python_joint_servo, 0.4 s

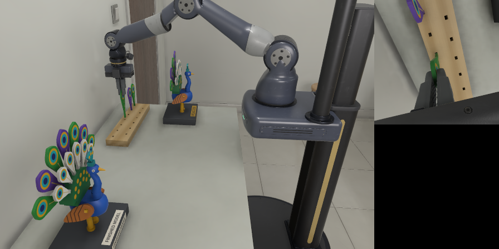R joints 11 70 40 0 71 82, 684 -115 920, -2 0 -100, -100 4 2, 5. Torso joints 576. Base. Camera 297 1065 1392, 8 -88 -46, -100 -9 0
arm.servo_j([0.184, 1.214, 0.703, 0.001, 1.240, 1.428])
arm.gripper.move(0.005)
torso.move(0.576)
base.move(0.000, 0.000, 0.000)

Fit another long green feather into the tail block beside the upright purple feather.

arm.servo_j([0.304, 1.019, 0.855, 0.085, 1.306, 1.277])
arm.gripper.move(0.006)
